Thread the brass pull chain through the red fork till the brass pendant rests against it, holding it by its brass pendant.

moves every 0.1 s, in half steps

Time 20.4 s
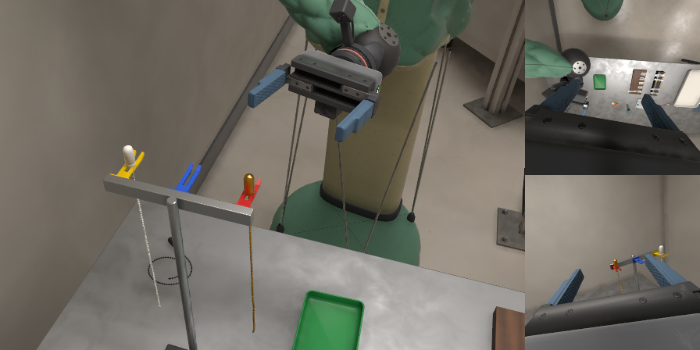C543 R508602388447490416415500553110e450538495 L564572422500600500589500455110e684520462

hold
hold
hold
hold
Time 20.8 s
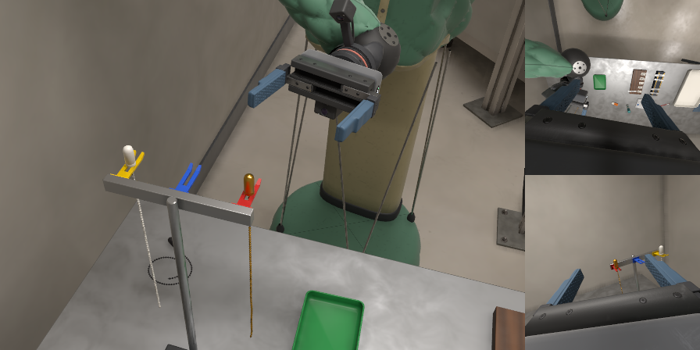C543 R508602388447490416415500553110e450538495 L564572422500600500589500455110e684520462

hold
hold
hold
hold
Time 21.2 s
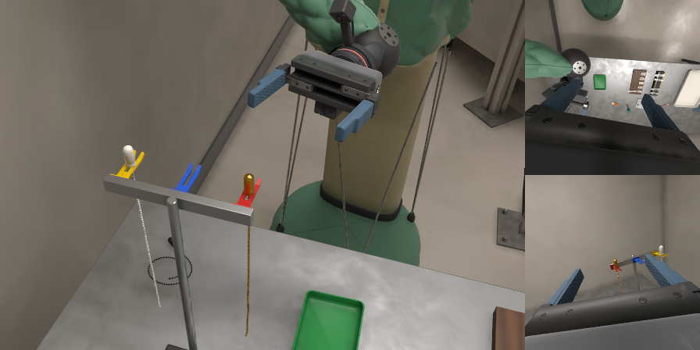C543 R508602388447490416415500553110e450538495 L564572422500600500589500455110e684520462

hold
hold
hold
hold
